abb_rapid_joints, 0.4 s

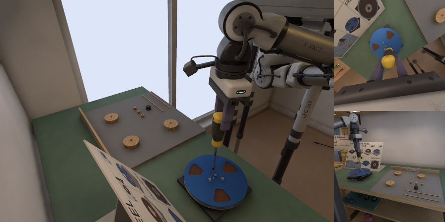R joints -53 109 67 101 66 107 -12, 685 -13 235, 0 0 -100, -69 -73 0, 31. Torso joints 548. Camera 1074 124 520, -66 -52 -55, -61 79 -1
MoveAbsJ [-53.3,109.2,67.3,101.3,65.7,107.0,-12.4], vmax, fine, tool0;
g_MoveTo 31.0;
Set_torso [547.9];

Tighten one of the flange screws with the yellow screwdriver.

MoveAbsJ [-52.7,108.7,67.6,100.9,66.2,107.6,43.7], vmax, fine, tool0;
g_MoveTo 21.8;
